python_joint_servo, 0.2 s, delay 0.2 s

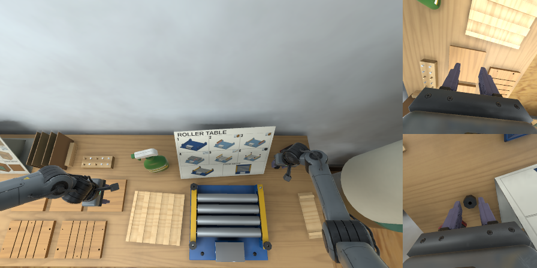R joints 14 22 -7 49 -41 -54 42, 430 -384 41, 0 0 -100, 8 100 0, 40. L joints 66 68 -123 106 -37 -22 -150, 278 390 166, 0 0 -100, -100 1 0, 44. Torso joints 753. Base. Head 0 69. Camera 216 0 1010, 36 0 -93, 0 -100 0
right.servo_j([0.238, 0.380, -0.126, 0.864, -0.724, -0.943, 0.736])
right.gripper.move(0.040)
left.servo_j([1.146, 1.184, -2.141, 1.851, -0.648, -0.381, -2.624])
left.gripper.move(0.044)
torso.move(0.753)
base.move(0.000, 0.000, 0.000)
head.move(0.001, 1.198)

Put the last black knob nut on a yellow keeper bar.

right.servo_j([0.272, 0.368, -0.163, 0.769, -0.657, -0.887, 0.684])
right.gripper.move(0.039)
